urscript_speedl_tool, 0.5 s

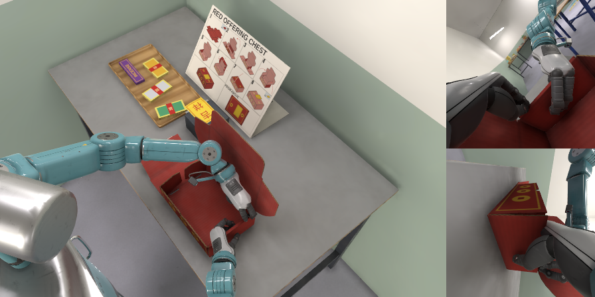R 27 1134 464, 53 67 52, -53 -21 82, 5, tips 13 38 124, 20 56 125, 4 60 124. L 62 1073 492, 31 93 -19, -53 34 78, 0, tips 14 -40 123, 22 -48 125, 4 -48 125. Base. Camera 1173, -1 83 56, 100 1 0

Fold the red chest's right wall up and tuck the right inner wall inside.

speedl(in_tool([-0.005, 0.006, -0.005, 0.09, 0.21, -0.23]), a=5) # right
rq_move(255) # right
set_thumb([0.003, 0.024, -0.015]) # right
set_index([-0.002, -0.016, -0.007]) # right
set_middle([0.000, -0.008, -0.003]) # right
speedl(in_tool([0.004, 0.024, -0.080, -0.09, 0.02, -0.05]), a=5) # left
rq_move(255) # left
set_thumb([-0.003, 0.013, 0.002]) # left
set_index([0.003, -0.015, 0.004]) # left
set_middle([0.000, -0.008, 0.001]) # left
set_base([0.000, 0.000, 0.000])
